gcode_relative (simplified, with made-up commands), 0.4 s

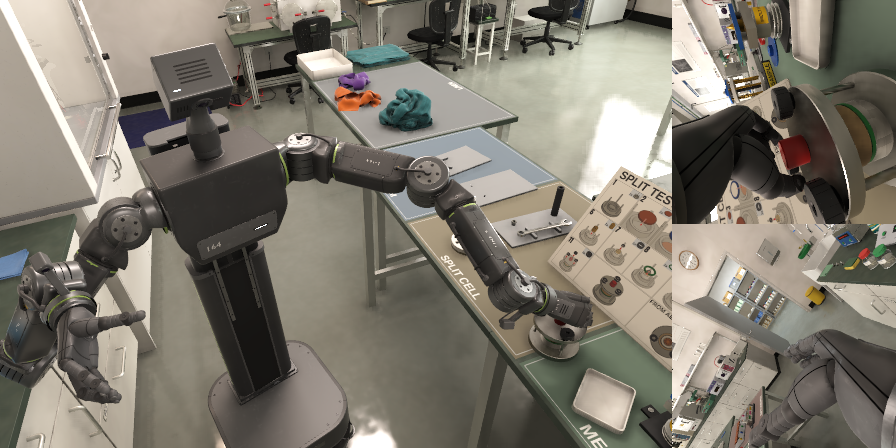R 475 -272 409, 69 73 5, 71 -65 -27, 81, tips 13 -10 103, 18 89 104, 3 90 105, -11 90 102, -24 88 86. L 647 535 88, -19 80 -57, -97 -24 0, 20, tips 13 -16 105, 12 -62 105, 5 -36 62, -8 -34 55, -18 -33 50. Base. Camera 936 -198 852, -70 39 -60, 54 84 -8

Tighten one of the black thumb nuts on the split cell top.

T2 G91 G1 X0.0 Y0.0 Z0.0 A0.0 B0.0 C0.0 S0.0
T2 M100 (thumb) 0.0 -5.9 0.0
T2 M100 (index) 0.1 7.5 0.1
